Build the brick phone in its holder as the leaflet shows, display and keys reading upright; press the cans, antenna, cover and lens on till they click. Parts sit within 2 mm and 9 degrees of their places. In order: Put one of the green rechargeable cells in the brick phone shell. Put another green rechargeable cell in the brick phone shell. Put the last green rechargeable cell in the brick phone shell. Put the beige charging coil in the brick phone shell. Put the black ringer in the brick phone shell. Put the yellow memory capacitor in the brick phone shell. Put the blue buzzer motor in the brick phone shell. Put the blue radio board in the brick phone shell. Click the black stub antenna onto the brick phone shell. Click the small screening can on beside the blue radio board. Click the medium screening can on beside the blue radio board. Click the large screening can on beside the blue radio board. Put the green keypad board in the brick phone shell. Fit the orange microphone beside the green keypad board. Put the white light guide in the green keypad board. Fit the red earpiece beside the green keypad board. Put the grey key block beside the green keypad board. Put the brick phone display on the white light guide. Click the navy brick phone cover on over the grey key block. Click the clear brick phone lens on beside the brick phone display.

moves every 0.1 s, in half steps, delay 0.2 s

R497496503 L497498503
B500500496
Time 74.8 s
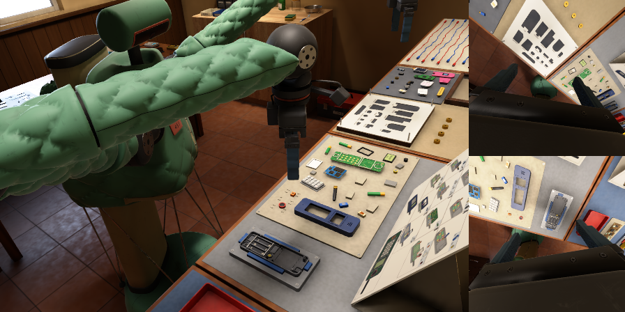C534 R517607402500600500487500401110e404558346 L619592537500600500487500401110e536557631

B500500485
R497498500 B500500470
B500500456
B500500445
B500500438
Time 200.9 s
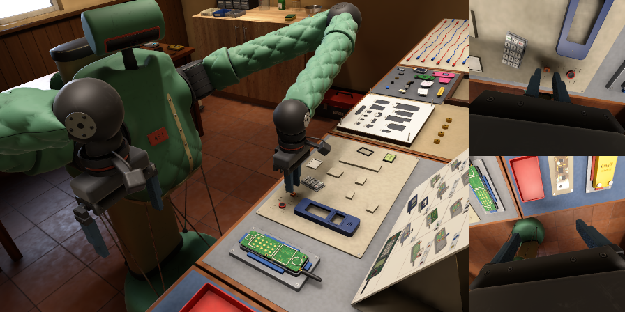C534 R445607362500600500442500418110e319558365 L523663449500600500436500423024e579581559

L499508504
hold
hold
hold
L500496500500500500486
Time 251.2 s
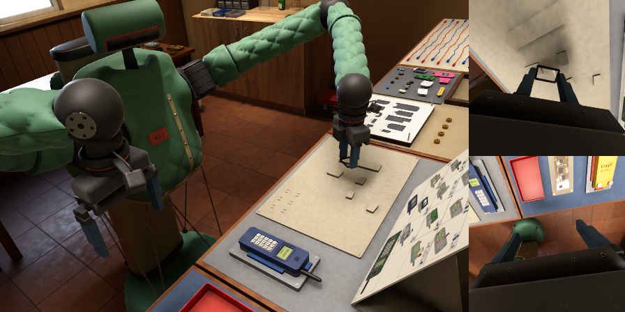C534 R445607362500600500442500418110e319558365 L560655458500600501519501402043e577578581

L428492404499536501500e500496378
L428496404500536500500e496500377
L429496403499536499500e491502376
L428498404497536500500e486506376
L426500403499536501500e482510378
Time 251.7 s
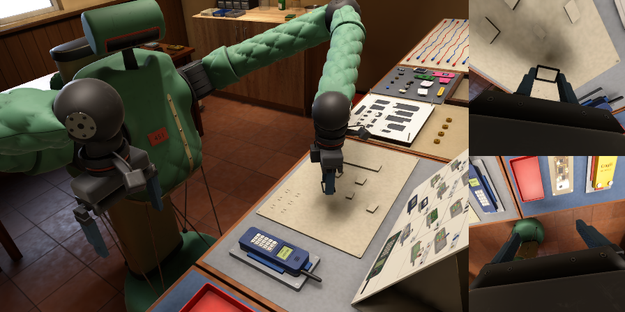C534 R445607362500600500442500418110e319558365 L542654434500600501488501401043e577576556

L428502404500536500500e476514378
L429502406499536499500e470518378
L429504406497534500500e468522384
L438506417499530501500e468524398
L447510430499528501500e467524408
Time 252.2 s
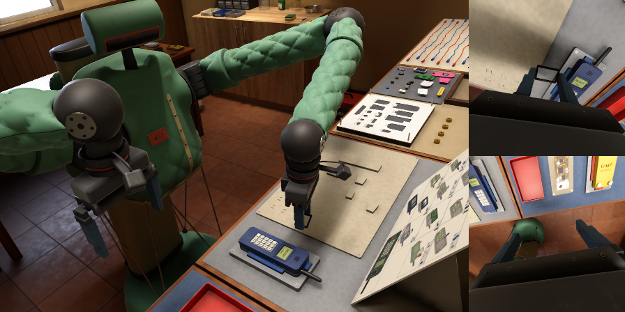C534 R445607362500600500442500418110e319558366 L521655406500600501455501411043e570577524

L462510452499520499500e476522435
L477506471499512499500e484520455
L490502488
hold
hold
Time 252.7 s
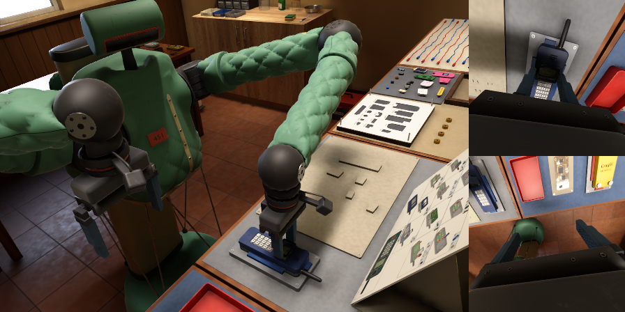C534 R445607362500600500442500418110e319557366 L510658391500600500439500421043e563580504

hold
hold
hold
L499498504
hold
L499496504
